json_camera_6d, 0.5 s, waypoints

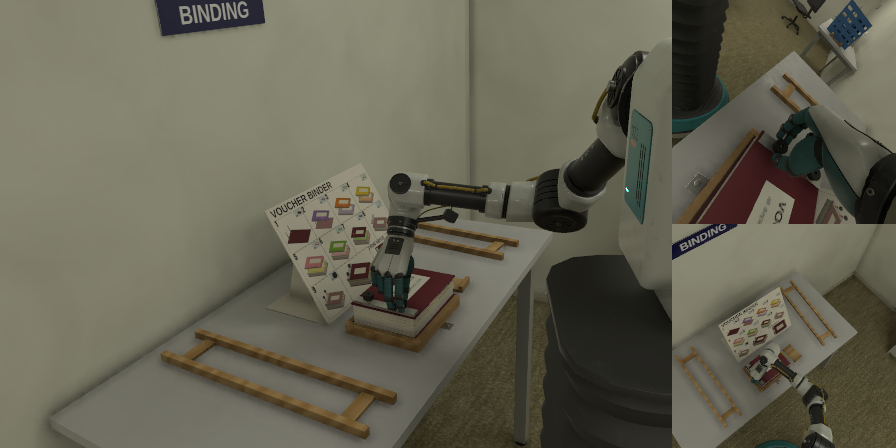R 137 164 1216, 9 93 36, -45 36 -82, 21, tips 15 29 125, 23 67 126, 6 64 126, -10 40 66, -21 39 59. Base. Camera 696, -9 -93 -36
{"arm": {"position": [0.137, 0.164, 1.216], "rotation": [0.890, 0.085, -0.448, -0.447, 0.356, -0.821], "gripper": 0.021, "thumb": [0.015, 0.029, 0.125], "index": [0.023, 0.067, 0.126], "middle": [0.006, 0.064, 0.126], "ring": [-0.010, 0.040, 0.066], "little": [-0.021, 0.039, 0.059]}, "base": [0.000, 0.000, 0.000]}

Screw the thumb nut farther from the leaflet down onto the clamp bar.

{"arm": {"position": [0.137, 0.164, 1.216], "rotation": [0.753, 0.173, -0.634, -0.651, 0.336, -0.681], "gripper": 0.003, "thumb": [0.016, 0.040, 0.121], "index": [0.023, 0.059, 0.124], "middle": [0.006, 0.058, 0.123], "ring": [-0.010, 0.040, 0.061], "little": [-0.020, 0.040, 0.055]}, "base": [0.000, 0.001, 0.000]}
